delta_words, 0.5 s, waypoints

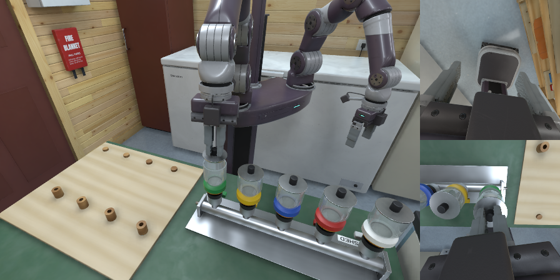R 6 295 417, -2 100 -9, -98 -1 21, 14. L 534 442 676, 0 100 0, -86 0 -51, 94. Base. Camera 537, -1 54 84, 100 2 0

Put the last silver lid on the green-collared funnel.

R down 20 tipaway 1 close 14 L near 1 tipaway 0 B500500500
